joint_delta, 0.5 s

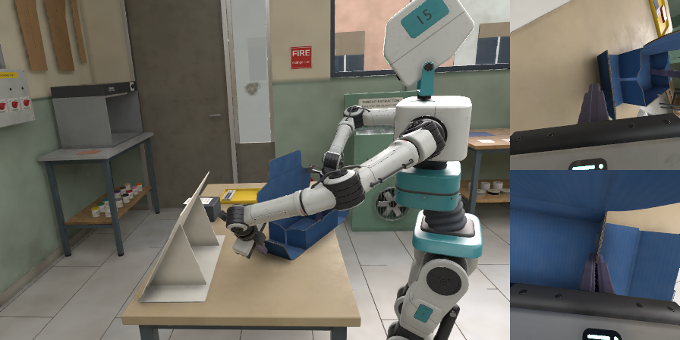R joints 89 8 -115 97 -107 68 106, 432 -6 817, 21 -4 -98, -18 -98 0, 3. L joints 61 60 -78 54 -49 76 -26, 503 375 843, 8 -68 -73, -14 -73 67, 0. Torso joints 385. Base. Camera -14 1341 1427, 46 -85 -27, -88 -47 -5

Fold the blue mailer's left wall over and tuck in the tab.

R495498496494496495500497 L479492478533529453501500
